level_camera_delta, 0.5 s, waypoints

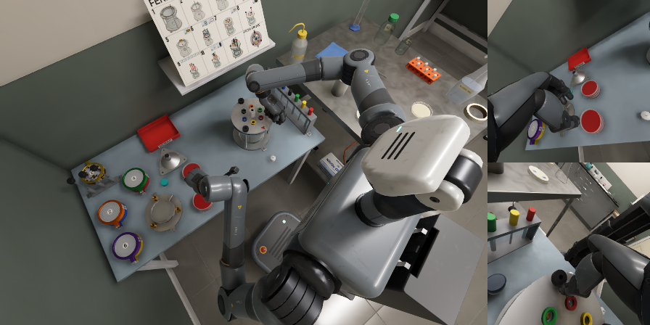R 120 860 602, -2 100 0, 78 1 -63, 47, tips 11 13 123, 26 77 125, 6 77 125, -13 40 67. L -166 799 261, -1 100 0, 79 1 -61, 37, tips 17 -20 124, 26 -73 125, 6 -73 125, -13 -40 66. Base. Camera 1043, -2 92 40, 100 2 0

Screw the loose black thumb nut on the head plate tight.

R503501524500501499492t509508501i500500500m500500500r500500500 L501500503500500500501t500500500i500500500m500500500r500500500 B500500498
